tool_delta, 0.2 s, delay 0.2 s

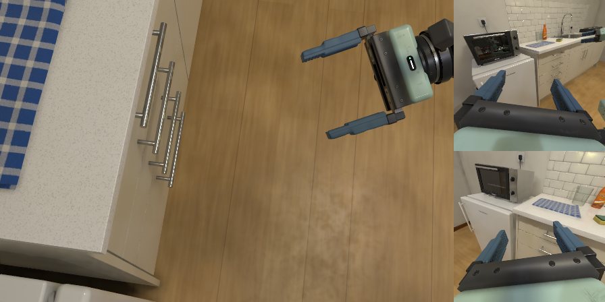R 122 599 272, -95 16 -28, -31 -29 90, 94. L 247 585 -403, -75 10 66, 65 28 70, 94. Camera 1605, 0 95 31, 100 0 0

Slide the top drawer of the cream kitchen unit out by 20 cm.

R451531547495483467500 L500500500
